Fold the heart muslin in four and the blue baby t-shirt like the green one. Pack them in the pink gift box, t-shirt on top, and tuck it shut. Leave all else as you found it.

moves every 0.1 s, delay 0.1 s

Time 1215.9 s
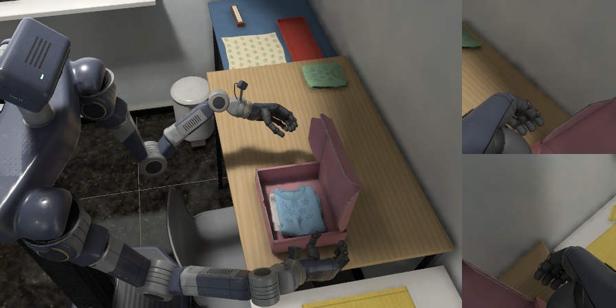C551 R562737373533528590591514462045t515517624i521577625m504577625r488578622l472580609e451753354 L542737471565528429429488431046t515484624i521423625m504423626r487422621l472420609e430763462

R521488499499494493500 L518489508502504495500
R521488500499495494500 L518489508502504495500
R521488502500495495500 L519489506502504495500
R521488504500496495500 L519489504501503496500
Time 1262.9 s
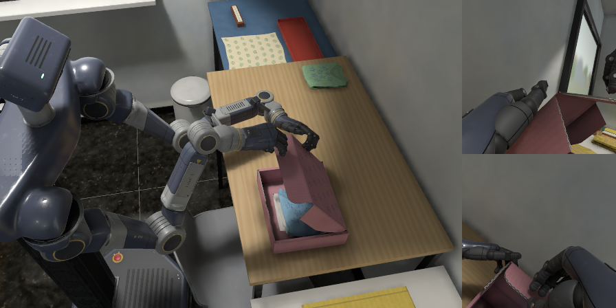C551 R527717435546587514583452526007t515536625i521558626m504558626r488558622l473560609e451746384 L546741449503536407419555519000t564405580i523419605m504416611r487421606l469432591e457743468

hold
R499492491502498500500 Li499501500
R500486482504496501500
R502485470506495502500 Lr499500500
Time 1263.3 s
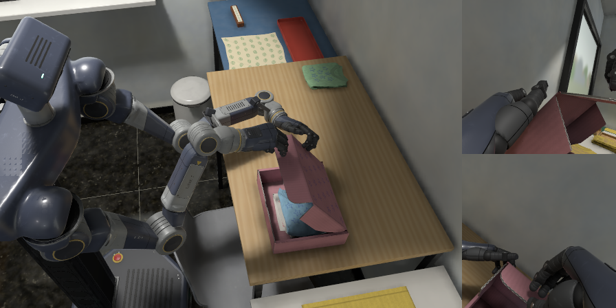C551 R527714432546587517583451527006t515536625i521558626m504557625r488558622l473560609e451746383 L546741449503536407419555519000t564405580i523419605m504416611r487421606l469432591e457743468

R504488462507493502500
R506494457508491502500
R506499456509491503500
R506501456509492503500 Li501501500
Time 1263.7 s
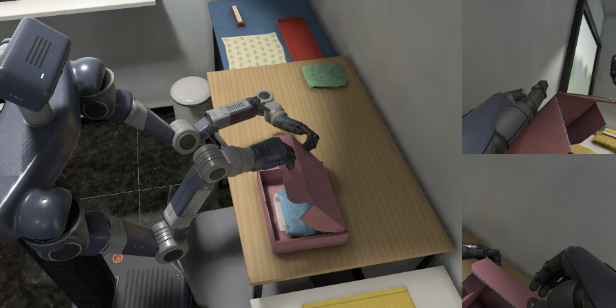C551 R530711417540586531582451531006t515536625i521558626m504557625r488558622l473560609e454746377 L546741449503536407419555519000t564405580i522420605m504416611r486421606l469432591e457743468

R507501457509491502500
R507501457509491502500
R507502457509491503500
R509507459509491503500
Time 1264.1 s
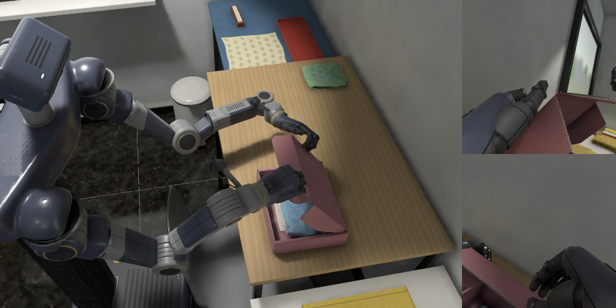C551 R534711399532582547579450535006t515536625i521558626m504557625r488558622l473560609e456747368 L546741449503536407419555519000t564405580i523420605m504416611r486421606l469432591e457743468

R511513462509491502500
R512520467509491502500
R514526472509491502500
R516532480508493502500
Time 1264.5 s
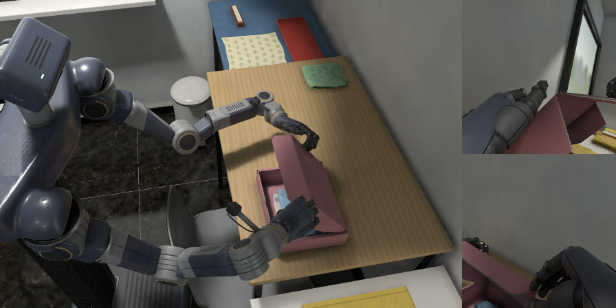C551 R539718384521576561576448539006t515536625i521558626m504557625r488558622l473560609e458747360 L546741449503536407419555519000t564405580i523420605m504416611r486421606l469432591e457743468

R517534489506495502500 Li499500500
R516535500503497501500
R515533508
R511525510
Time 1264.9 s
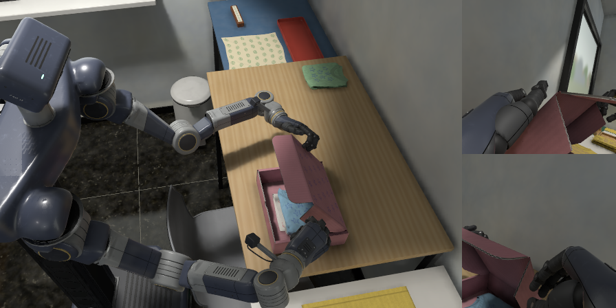C551 R546733381514571568575447540006t515536625i521558626m504557625r488558622l472560609e458747357 L546741449503536407419555519000t564405580i523420605m504416611r486421606l469432591e457743468

R506516507
R502507503
hold
Li501500499
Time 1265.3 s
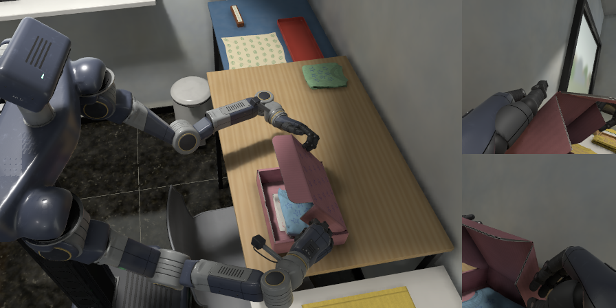C551 R549739383514572568575447540006t515536625i521558626m504557625r488558622l472560609e457748358 L546741449503536407419555519000t564405580i523419605m504416611r486421606l469432591e457743468

hold
hold
Li500501500
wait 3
R499501504 Li500501501
R498502508
R498502509
